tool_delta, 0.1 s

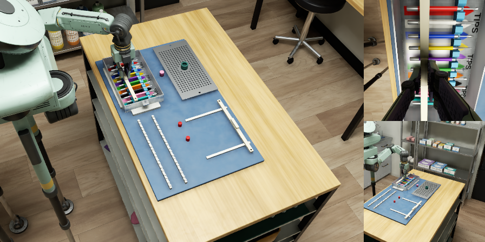R -165 1203 1167, -1 100 0, 91 1 41, 11. Base. Camera 1289, 5 79 61, 100 -6 0

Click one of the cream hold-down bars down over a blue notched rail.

R500500504500500500489 B500500500
